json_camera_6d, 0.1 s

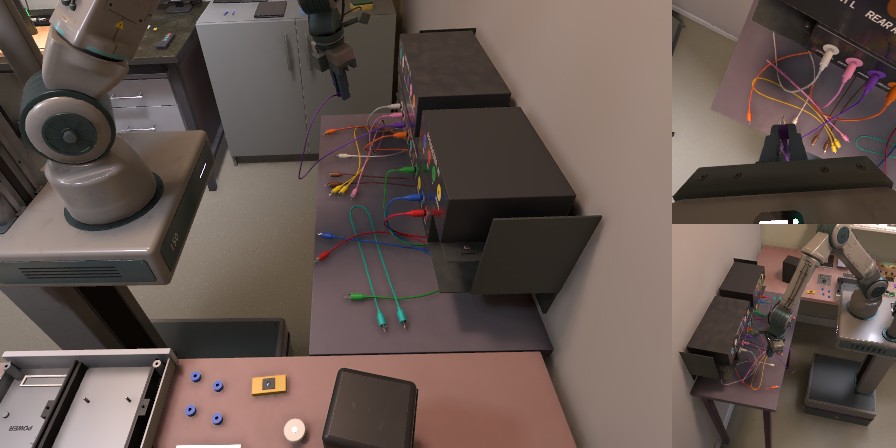R 17 -314 978, 23 65 72, 50 55 -67, 11. Base. Camera 1427, -4 -71 -70
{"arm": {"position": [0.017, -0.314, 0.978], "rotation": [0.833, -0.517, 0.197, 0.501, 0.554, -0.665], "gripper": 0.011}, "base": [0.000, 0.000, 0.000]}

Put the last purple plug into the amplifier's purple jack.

{"arm": {"position": [0.033, -0.314, 0.924], "rotation": [0.917, -0.389, -0.092, 0.206, 0.656, -0.726], "gripper": 0.000}, "base": [0.000, 0.000, 0.000]}
